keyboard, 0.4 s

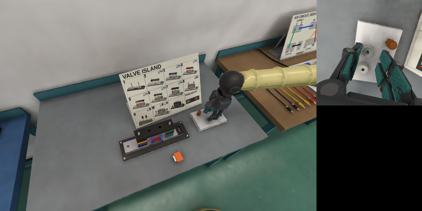R 284 623 392, -2 100 0, -25 0 97, 39. Base. Camera 1544, 1 82 58, 100 -2 0

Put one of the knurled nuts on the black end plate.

> d1 f15 s3
